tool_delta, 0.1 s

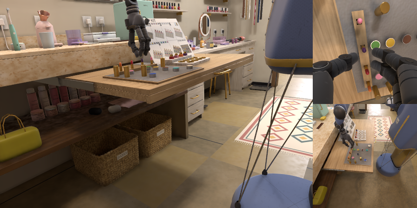R -86 78 1079, 9 99 -11, 62 -14 -77, 26, tips 0 -25 177, 15 24 178, -15 24 178. Base. Camera 987, -2 31 95, 100 7 0

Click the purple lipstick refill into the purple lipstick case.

R500500504500500500499t500502500i500498500m500499500 B500500500
